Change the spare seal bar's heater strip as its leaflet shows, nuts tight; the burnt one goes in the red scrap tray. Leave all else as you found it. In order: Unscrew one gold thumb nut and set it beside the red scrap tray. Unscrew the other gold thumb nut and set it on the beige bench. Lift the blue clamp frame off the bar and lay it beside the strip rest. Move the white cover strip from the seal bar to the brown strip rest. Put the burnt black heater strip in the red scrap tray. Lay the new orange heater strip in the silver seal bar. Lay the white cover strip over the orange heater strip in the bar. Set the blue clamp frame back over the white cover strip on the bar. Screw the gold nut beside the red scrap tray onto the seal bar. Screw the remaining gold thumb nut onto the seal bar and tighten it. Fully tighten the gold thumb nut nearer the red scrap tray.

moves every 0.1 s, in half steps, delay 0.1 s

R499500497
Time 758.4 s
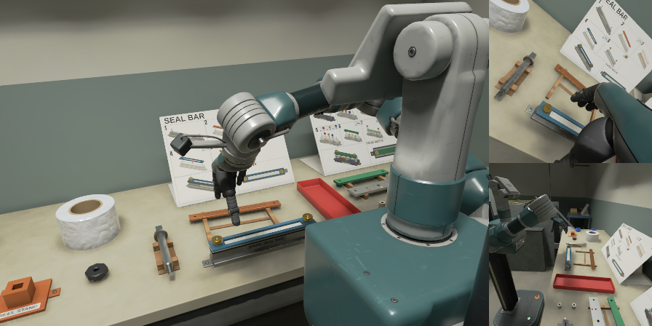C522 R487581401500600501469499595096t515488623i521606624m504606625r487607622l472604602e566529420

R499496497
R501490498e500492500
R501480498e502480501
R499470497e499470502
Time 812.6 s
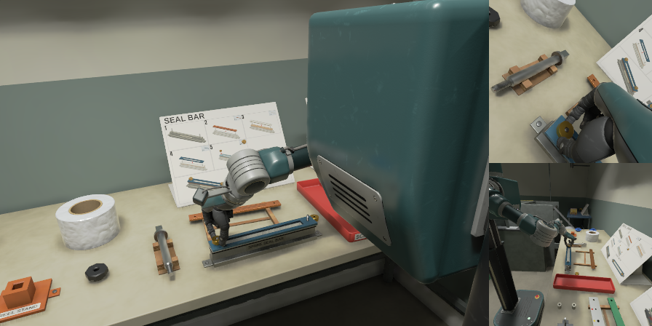C522 R479614421500600500436500577009t515529624i515563625m507544571r490540563l479539557e574554424

R499498497500448500500m500500497
R501498498502438501500m500500497r500500497
R501498498502434501500m500500497r500500497l500500498e521454523
R501500496500434500500
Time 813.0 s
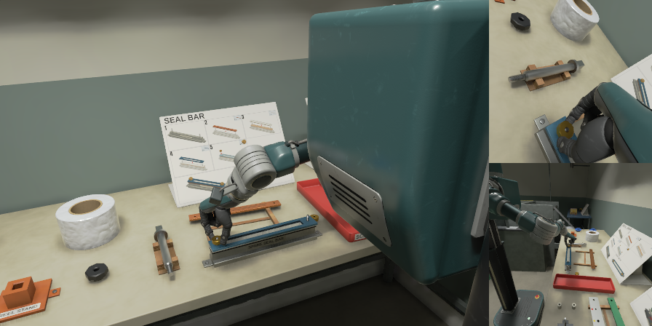C522 R479614421500600501416500554009t516529624i515563626m507544568r490540561l479540554e578549427

R501500496499440502500t503530488m500500497r500501498l500500498
R501498498499462502500
Rm500500497r500501499l500501499
hold
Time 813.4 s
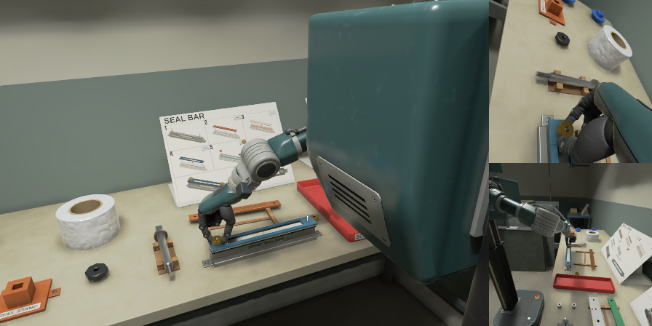C522 R479614421499600500401499516009t516530624i515563626m507544565r490540558l479540552e580540431

Rm500501498r499501499l500501499
Rt501523492i504475490
Rt500508498i501491498m500500501r500501500
Rt500499500i500501500r501499501l500499501
Rt500499500i500501500
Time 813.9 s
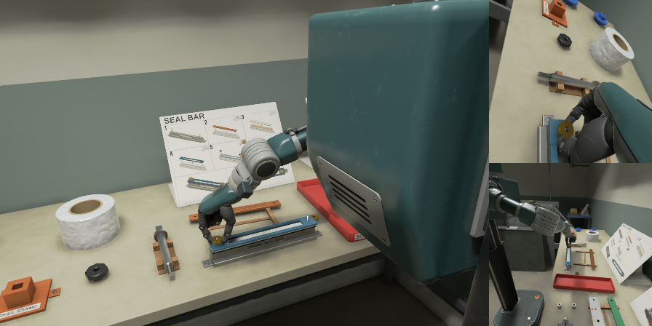C522 R479614421499600500401499515011t516529624i515565626m507544564r490541557l478541551e580539431

Rt500498500i500501500
Rt500498500i500501500
R499500497t500495500i500505499m500499501r500500501l500500501
Rt500496500m500498504r499500503l501499502
Ri500503499m499499507r499499504l501499505
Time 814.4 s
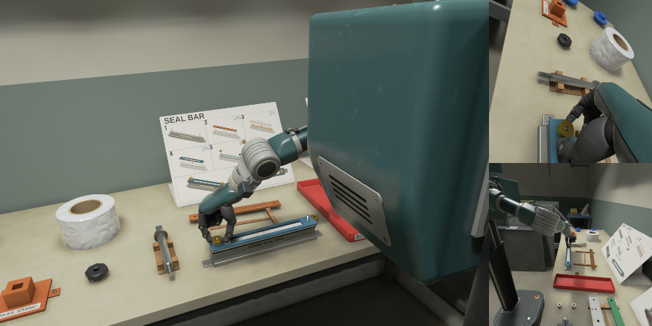C522 R479614421499600500401499515015t515526624i515568626m507544564r491540558l478540552e580539431

hold
R499500497500504500500i500499500m499501506r500500502
R499500497501526498500r500500502l500500502
R499500497501550498500r500500502l500500502e498538487
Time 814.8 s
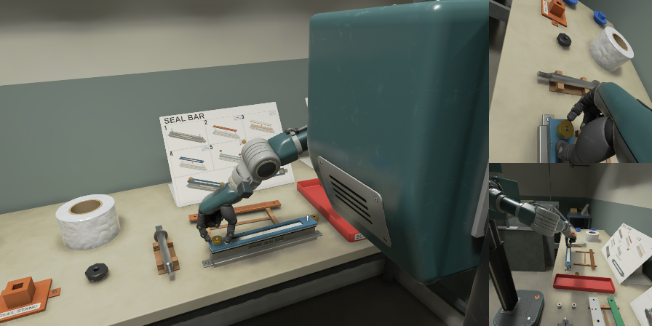C522 R479614421499600500401499516018t515524624i515571625m506543571r490539562l479539557e580540431

R499500496500564500500r500500502
R499500497500566500500r500500502
R498500499501566498500i500499500l500500501e474540478
R499500497501560498500m500500501r500501501
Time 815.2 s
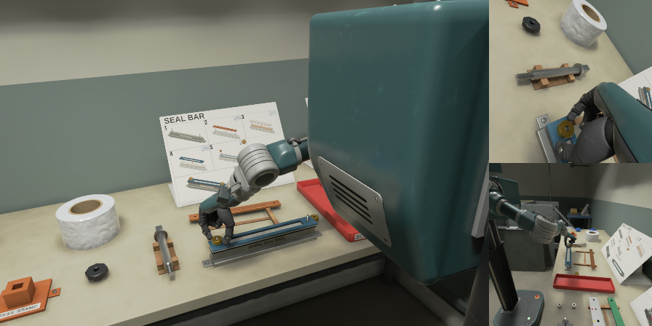C522 R479614421500600500417500556019t515523624i515571625m506543573r490539565l479539559e579550427

R499500497500538500500
hold
hold
R499500497501500498500t500502500i500497500
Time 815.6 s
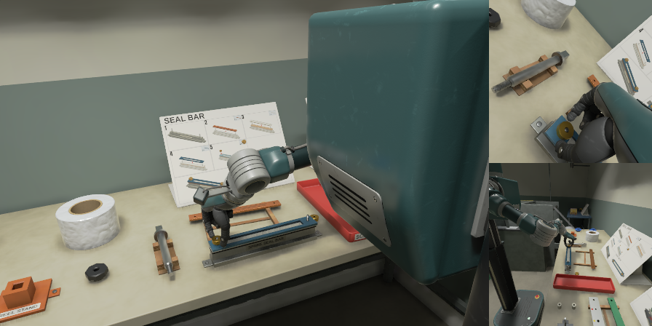C522 R479614421499600500436500577018t515523624i515570625m506543574r490540566l478539560e575554424

R499500497t500505500i500495500
Ri500495500
Rt499504500i500495500
Rt499499500i500495500
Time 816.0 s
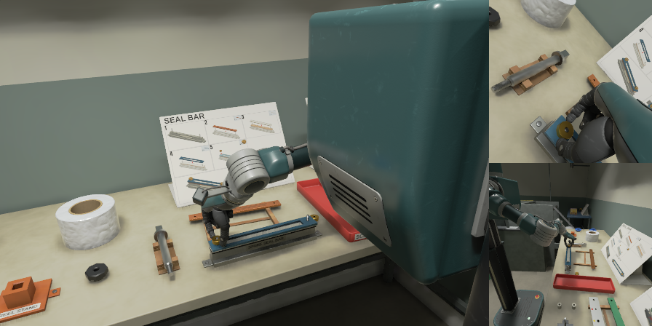C522 R479614421500600500436500577013t515527624i515567625m506543574r490540566l478539560e574554424

Ri500497500
Rt501511497i502489497m500500499r500500499l500500499
Rt502523493i503478492m500500497r500500497l501500497
R499500496500496500500t503531488i505471486
R499500496500474500500m500500497r500500497l501501497
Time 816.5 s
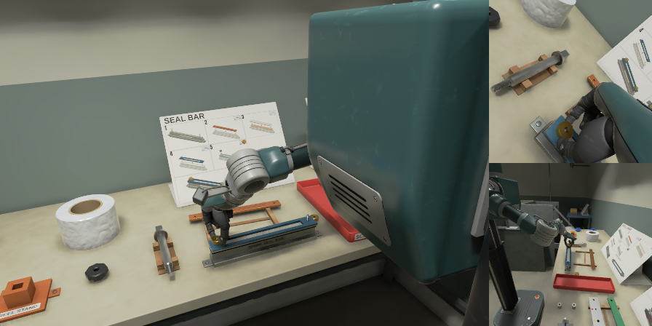C522 R479614421500600500436500577010t515528624i515563625m506543573r490540565l479539559e574554424

R499498497502448501500t504530489i506471487m500500497r500500497l501501497e527468520
R501498498502436501500m500500497
R501498496499434502500m500500497r500500497l500500498
R501500496499436502500e511446523
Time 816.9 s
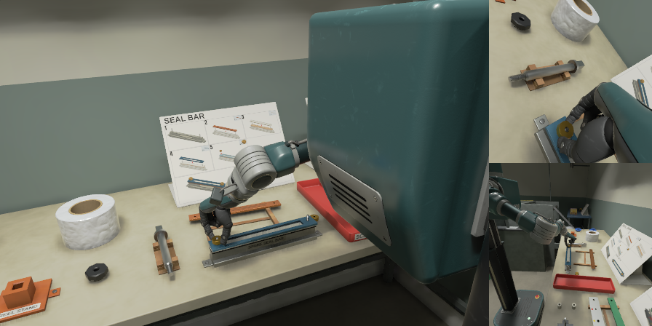C522 R479614421500600501415500553009t516529624i515563625m506543569r490540561l479540555e578549428

R499500496500440500500m500500497r500501497l500500498
R499498496500462500500
Rt502528489m500500497l500501498
R501500496
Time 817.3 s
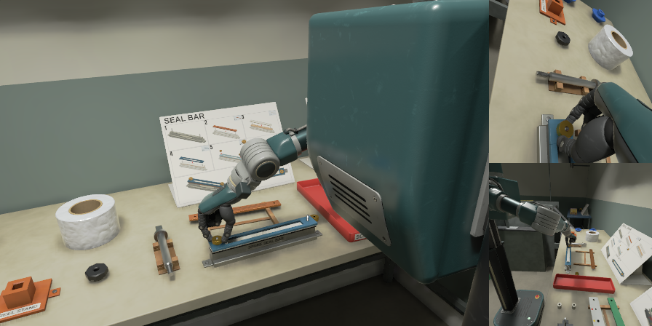C522 R479614421500600501401500516008t516530624i515564625m506543566r490541558l479540553e579539431

Rm500501498r499501499
Rt501522492i504477491
R501498496t500508498i501492498m500500501r500500499
Rt500499500i500501500r501499501
R501498496t500498500i500501500
R503498497t500498500i500501500
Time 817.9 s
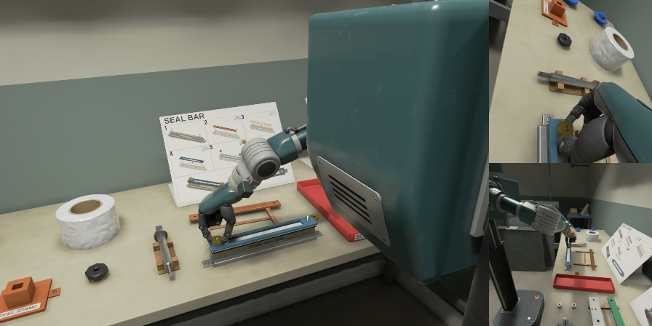C522 R479614421500600500401500515010t516530624i515566626m506544564r490541557l478541551e580538432

R506498500t500497500
R508500501t500494500i500503499m500500501r500500501l500499501
R511500500t500489500i501509499m500500505r499500504
R514500497i501509499m500500506r499499504l500499505
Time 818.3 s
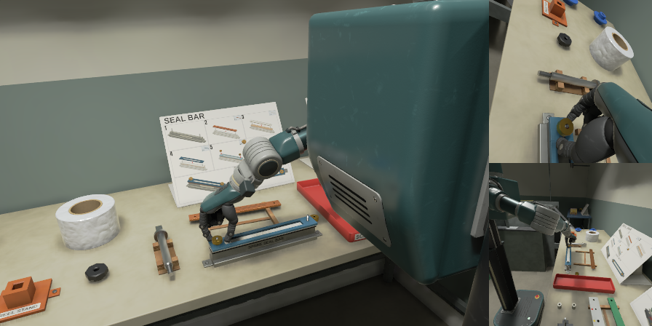C522 R480614421500600500401500515016t516526624i514571626m506544565r491541558l479541552e581538432

R521500484t499494500m500500506r500498503
R528498470i500503499m500500505r500499503
R533500474i500498499l500500502
R535500487i501491500r500500502
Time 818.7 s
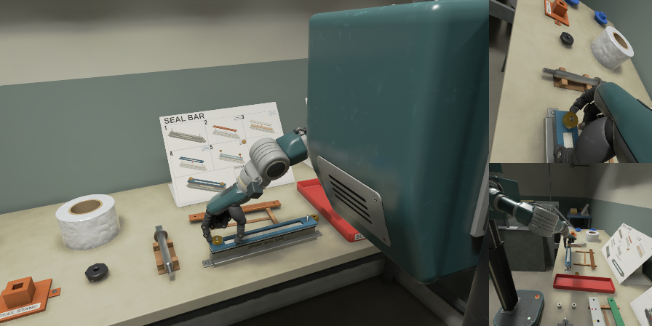C522 R484613418499600500401499515033t515517624i515587625m506543572r490539562l478540556e585539432

R526500510i501485500r500500502l500500502
R516502531i499481500
R497502548i497484499r500501501
R482502555i495485499r500501501l501500501
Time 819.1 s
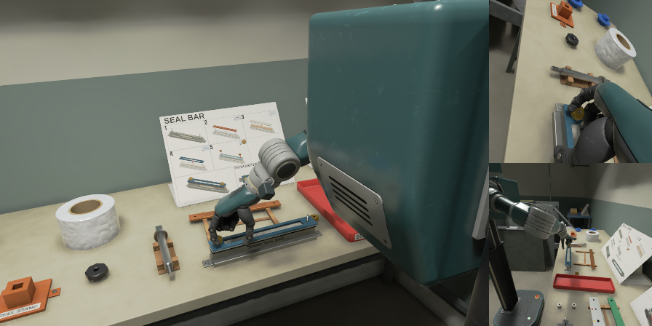C522 R489613416499600499401499513032t515517624i520583625m506543574r490539565l478539558e589539432

R472502554i493488499
R471504549i491493499
R477504539i491499499
R491502524i490505500e492500499
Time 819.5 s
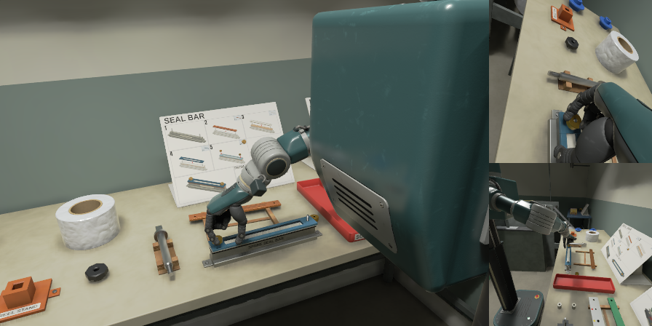C522 R483613418499600497401499511022t515517624i521565624m506543574r490540566l479539559e583538432

R512502502i492499499
R529498468
R538498467
R539500476i499487499
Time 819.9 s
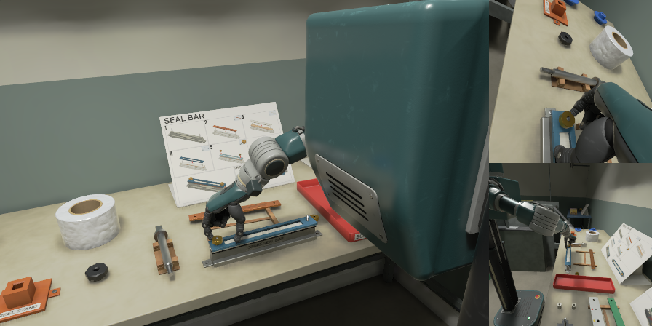C522 R484613420499600500401499515032t515517624i512584626m506543574r490540566l479539559e585538432

R532502499i500478499
R523508525i501473499
R503510539i502470498
R487510540i503468497
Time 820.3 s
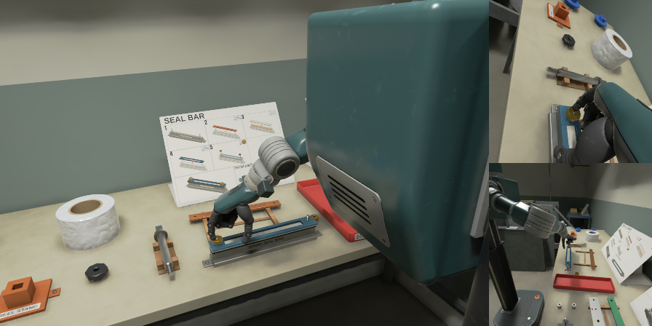C522 R488612419498600500401498514036t515517624i512592625m506543574r490540566l479539559e589538432

R478512526i503471496
R468504505i501490498
R473496486i499509502
R486498469i499515503e485502499
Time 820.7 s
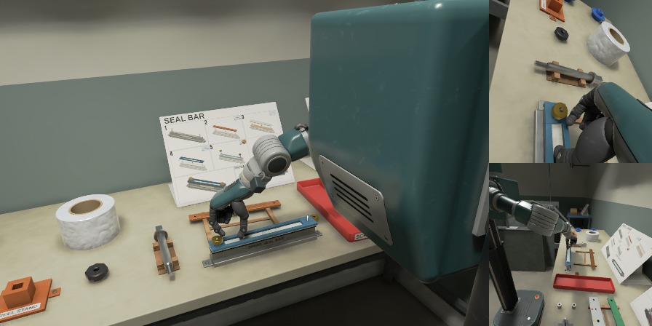C522 R484614425500600500401500515020t515517624i516560622m506543574r490540566l479539559e585537432

R504498459i499517503
R520500450i500512502
R533502463i502502501
R538504482i503494501
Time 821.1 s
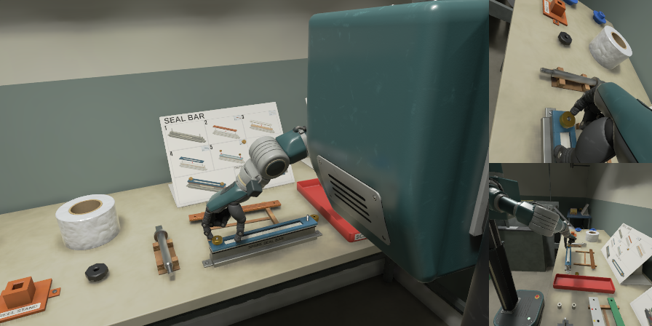C522 R484613419499600500401499516033t515517624i513586625m506543574r490540566l479539559e584538432

R531504509i502487500
R516504532i500483500
R498504546i499482499
R484506556i496483499
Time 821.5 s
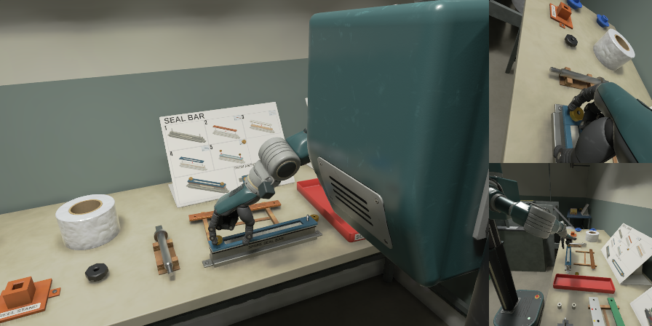C522 R488613417498600499401499513033t515517624i521586626m506543574r490540566l479539559e589538432

R474506552i494485498
R474508546i492488498e468492501
R486514503i495489498
R491502471i497495499
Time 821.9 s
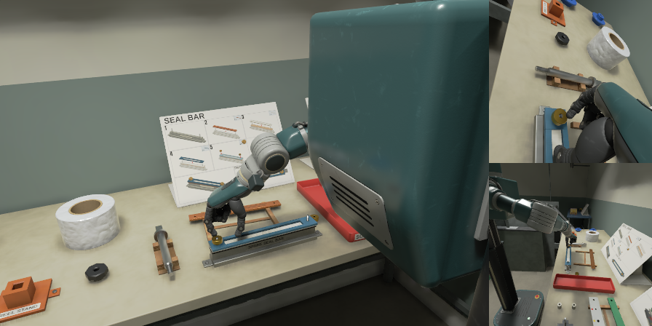C522 R484613425499600500401499514025t515517624i517571625m506543574r490540566l479539559e584535432

R508496456i499505501
R522496452i500506501
R534500459i501500500
R540502478i503490500
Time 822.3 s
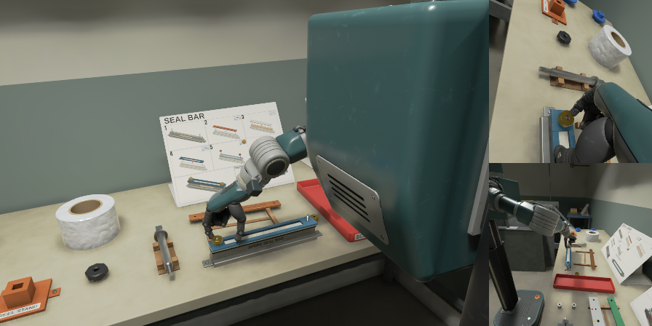C522 R484613420499600500401499516032t515517624i512585625m506543574r490540566l479539559e585538432

R531506507i503484500
R519508530i501481499
R501508545i499478499
R487510553i497476498
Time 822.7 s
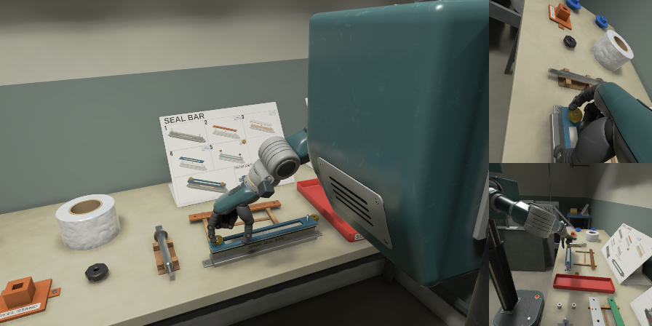C522 R488612417498600500401498513034t515517624i519589626m506543574r490540566l479539559e589538432

R479510546i496475497e467486503
R477512515i499480497
R478502485i499493499
R488498468i499508502
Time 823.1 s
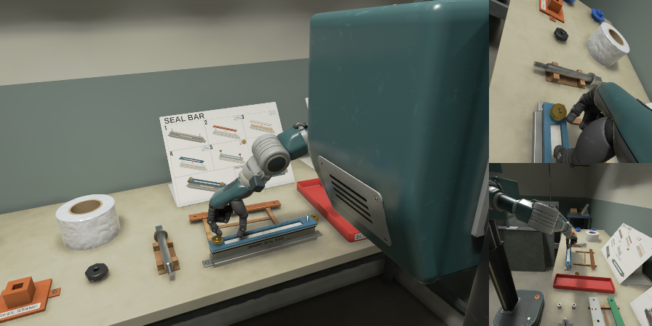C522 R484613425499600500401499515022t515517624i516565623m506543574r490540566l479539559e584535433

R506496460i499513502
R520498450i500512501
R532502458i502502500
R539504480i503493500
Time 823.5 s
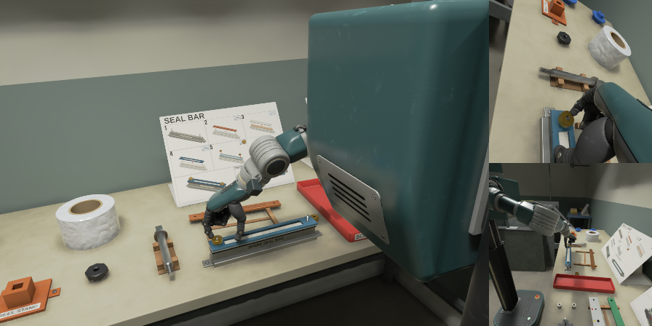C522 R484612419499600500401499516032t515517624i513585625m506543574r490540566l479539559e584538432

R531506509i502488500
R516508532i500485500
R498508546i499481500
R487508553i496479499e479480505
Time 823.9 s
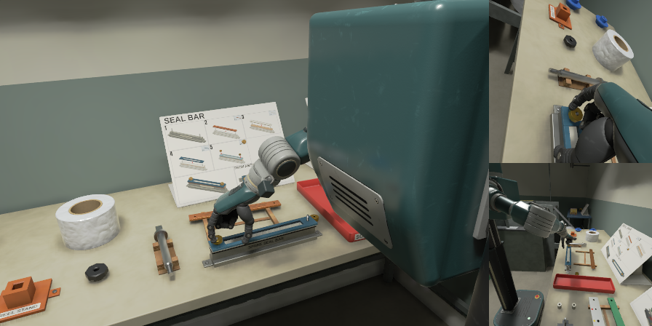C522 R488612417498600499401498513034t515517624i520589626m506543574r490540566l479539559e588537432

R480508544i495477499
R476512514i499481498
R477502487i499494499
R485496471i499506500
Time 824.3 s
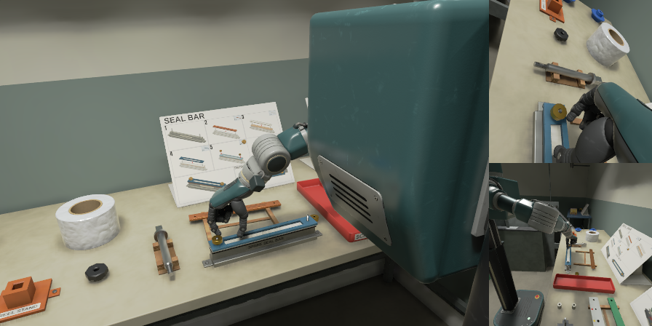C522 R484613425499600500401499515023t515517624i516567625m506543574r490540566l479539559e584535433

R482498472i499510501
R474502478i500509501
R480502491i501505500
Ri500502500
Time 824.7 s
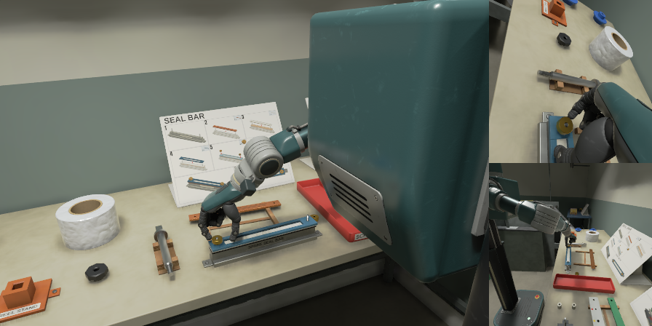C522 R480613421500600500401500515027t515517624i515575625m506543574r490540566l479539559e580537432

Ri500499500
hold
hold
hold
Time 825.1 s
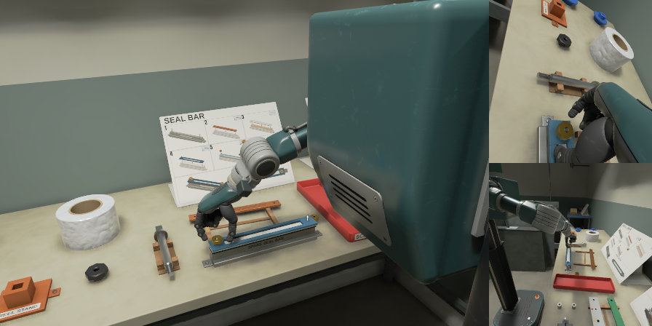C522 R479613421500600500401500515028t515517624i515577625m506543574r490540566l479539559e579537432

R505500498
R514502497
R520502497
R520500497
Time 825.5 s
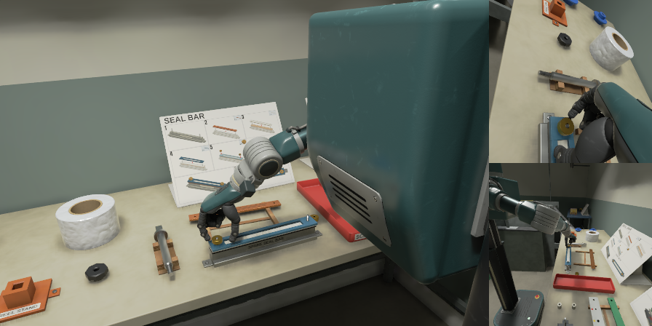C522 R481614421500600500401500515028t515517624i515576625m506543574r490540566l479539559e580537432

R517500489
R513500481
R514500480i501493500
R516502478i502490500
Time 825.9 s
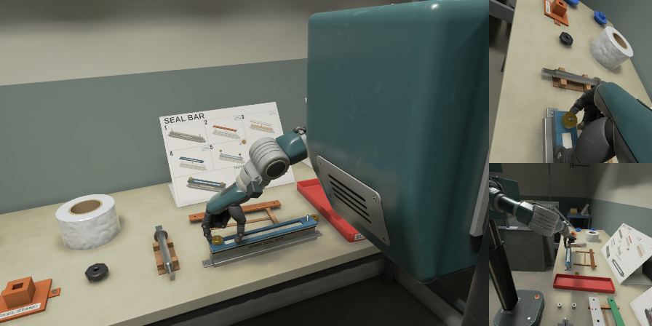C522 R484613419499600500401499515032t515517624i513585625m506543574r490540566l479539559e584538432

R520502486i502486499e512496502
R524502494i501483499
R522502504i500482498
R518502515i499484498
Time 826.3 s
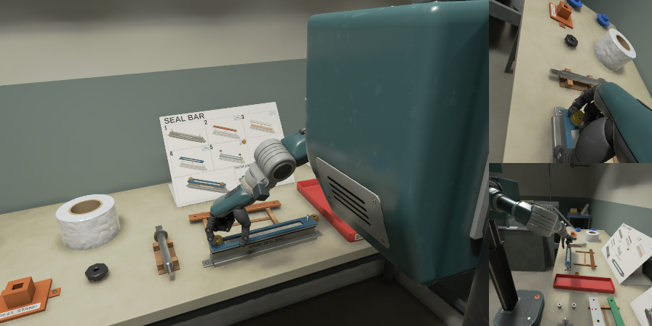C522 R487613416499600500401499514030t515517624i517579626m506543574r490540566l479539559e586538432

R511502523i499491498
R501502520i499498500
R495500515i499506501
R490498516i499509502
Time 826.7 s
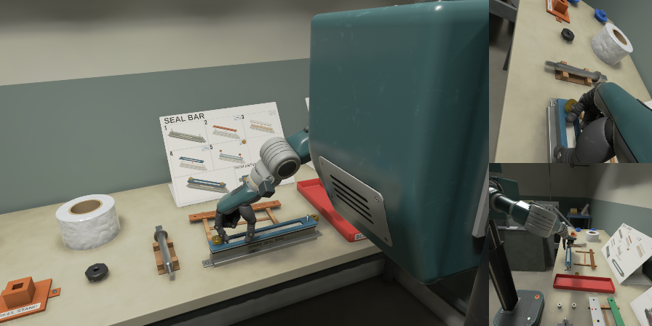C522 R489614420500600500401500515023t515517624i516566624m506543574r490540566l479539559e589537432

R486500514i499511502
R481500512i499513502
R479502505i499513501
R480502497i499512500
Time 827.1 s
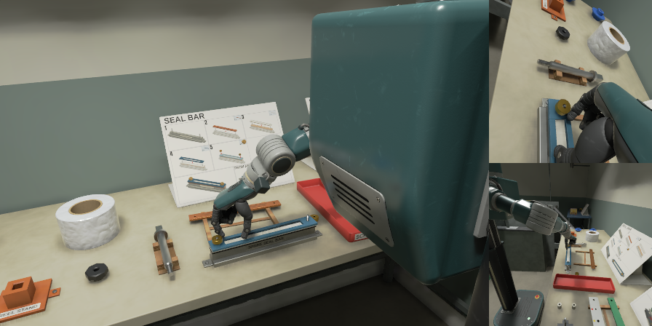C522 R487613424500600500401500515027t515517624i515575626m506543574r490540566l479539559e587536433

R484500492i500505500
R489498490i500497500
R493500485i500494500
R497500480
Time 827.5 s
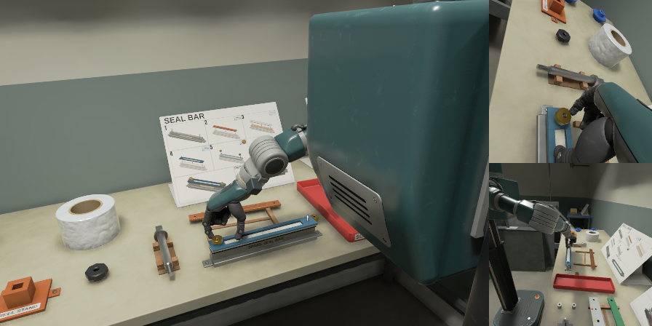C522 R483614422500600500401500515030t515517624i514579626m506543574r490540566l479539559e583537432

R502498477
R507498475i501496500
R513500477i502493500
R518500479i503490499
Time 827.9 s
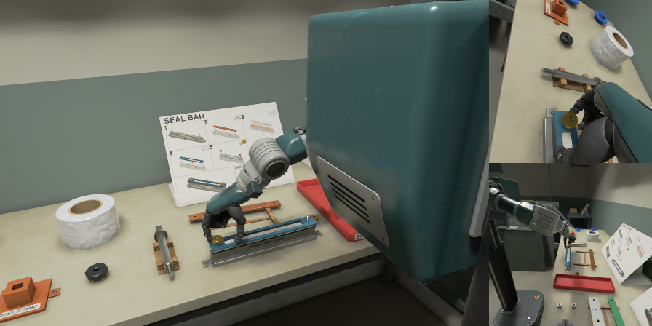C522 R484613419499600500401499515032t515517624i513584626m506543574r490540566l479539559e584538432

R522502487i503486499e515496501
R524502494i502483499
R521502506i500483499
R518502515i499487498
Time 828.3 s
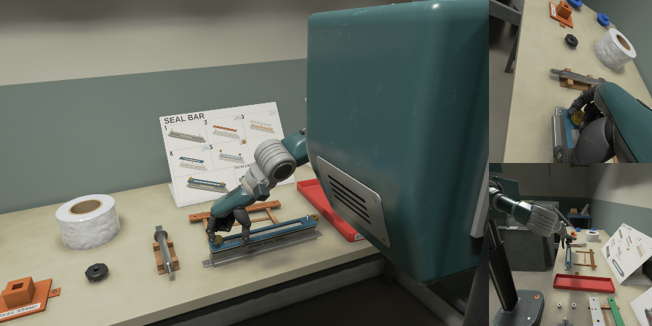C522 R487613416499600500401499514028t515517624i517576625m506543574r490540566l479539559e586538432

R510502521i499494499
R501500520i499500500
R494500517i498507501
R490500516i498510501
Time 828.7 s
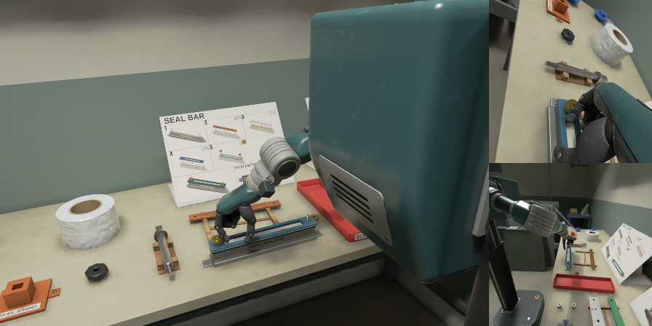C522 R489614421500600500401500515023t515517624i516566624m506543574r490540566l479539559e588536432

R486500514i498512501
R481500512i498513502
R479500505i499514501
R480500497i499511501
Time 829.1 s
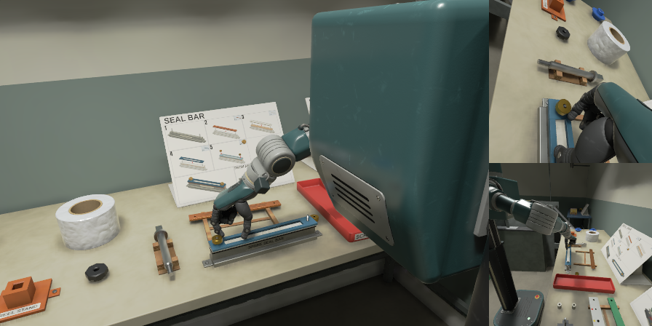C522 R487613424500600500401500515028t515517624i514576625m506543574r490540566l479539559e586535433

R484500492i500505500
R489500490i501497500
R493500485i501494500
R496498482
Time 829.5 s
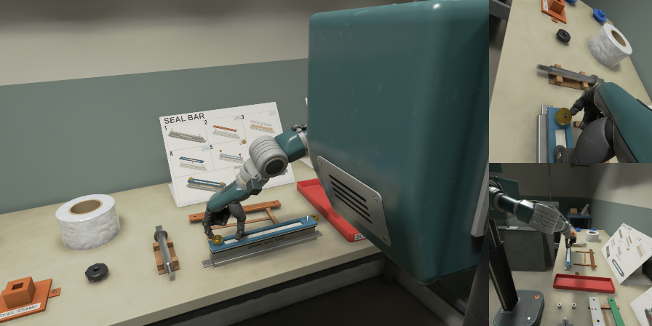C522 R483614423500600500401500515030t515517624i515581625m506543574r490540566l479539559e583536432

R502498477
R507500475i501495500
R513500477
R518500479i502490499e510498502
